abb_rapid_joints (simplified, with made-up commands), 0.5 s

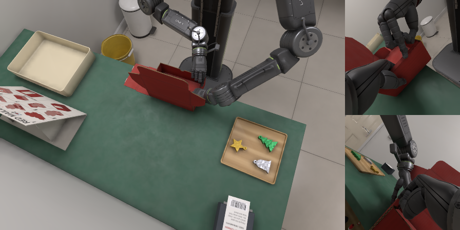R joints 4 11 -73 98 -62 -54 78, 351 114 79, 54 20 -82, 77 29 57, 0, tips 18 37 67, 14 45 106, 5 37 62, -9 34 56, -19 33 50. L joints 32 41 -62 88 85 -58 -71, 410 130 32, 0 0 -100, 14 99 0, 3, tips 13 -47 102, 18 -63 105, 3 -62 103, -10 -60 101, -23 -62 92. Torso joints 847. Base. Camera 778 243 869, -29 -22 -93, -40 91 -9
T_ROB_R: MoveAbsJ [4.0,10.7,-73.2,98.1,-61.7,-54.2,78.1], v10, fine, tool0;
T_ROB_R: g_MoveTo 0.0;
T_ROB_R: Set_thumb [17.7,37.3,67.2];
T_ROB_R: Set_index [13.7,44.8,105.8];
T_ROB_R: Set_middle [5.1,36.7,62.5];
T_ROB_R: Set_ring [-8.6,34.0,55.6];
T_ROB_R: Set_little [-18.6,32.6,50.2];
T_ROB_L: MoveAbsJ [32.1,40.7,-62.0,87.8,85.0,-57.6,-71.1], v10, fine, tool0;
T_ROB_L: g_MoveTo 3.3;
T_ROB_L: Set_thumb [13.5,-46.8,101.9];
T_ROB_L: Set_index [18.0,-63.3,105.3];
T_ROB_L: Set_middle [3.3,-62.0,103.4];
T_ROB_L: Set_ring [-10.1,-60.2,101.1];
T_ROB_L: Set_little [-22.7,-61.9,91.8];
Set_torso [847.2];
Set_base [0.0,0.0,0.0];

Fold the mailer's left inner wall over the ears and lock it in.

T_ROB_R: MoveAbsJ [4.5,11.7,-73.2,102.5,-57.5,-56.9,73.5], v40, fine, tool0;
T_ROB_R: Set_thumb [17.6,37.3,67.1];
T_ROB_R: Set_index [20.0,17.0,91.5];
T_ROB_R: Set_middle [4.8,36.4,62.3];
T_ROB_R: Set_ring [-8.6,34.0,55.5];
T_ROB_R: Set_little [-18.5,32.7,50.7];
T_ROB_L: MoveAbsJ [32.1,41.2,-61.8,88.5,85.2,-57.8,-70.9], v10, fine, tool0;
T_ROB_L: g_MoveTo 0.0;
T_ROB_L: Set_thumb [11.1,-56.8,95.9];
T_ROB_L: Set_index [18.1,-49.5,102.3];
T_ROB_L: Set_middle [3.3,-57.3,101.4];
T_ROB_L: Set_ring [-10.3,-57.2,99.8];
T_ROB_L: Set_little [-22.8,-62.3,91.8];
Set_torso [845.9];
Set_base [-0.2,-0.2,0.0];
